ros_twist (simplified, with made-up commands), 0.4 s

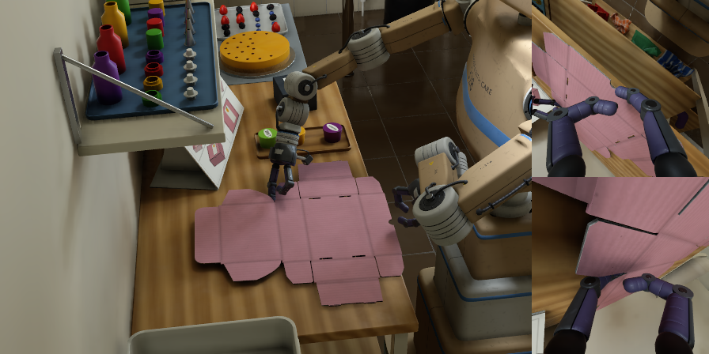R 570 -115 19, 30 59 -75, -44 78 45, 0, tips 0 0 146, 0 12 108. L 270 29 35, 35 -39 -85, -46 72 -52, 0, tips 0 0 146, 0 -12 108. Base. Camera 660 1454 1237, -4 -81 -59, -99 9 -6

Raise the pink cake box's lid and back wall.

right_twist: {linear: {x: 0.000, y: 0.000, z: 0.000}, angular: {x: 0.00, y: 0.00, z: 0.00}}
right_gripper: {position: 0.000}
right_thumb: {thumb_x: 0.000, thumb_y: 0.000, thumb_z: 0.000}
right_index: {index_x: 0.000, index_y: 0.000, index_z: 0.000}
left_twist: {linear: {x: 0.085, y: -0.035, z: 0.001}, angular: {x: 0.10, y: -0.38, z: -0.37}}
left_gripper: {position: 0.000}
left_thumb: {thumb_x: 0.000, thumb_y: 0.000, thumb_z: 0.000}
left_index: {index_x: 0.000, index_y: 0.000, index_z: 0.000}
cmd_vel: {linear: {x: 0.000, y: 0.000}, angular: {z: 0.000}}
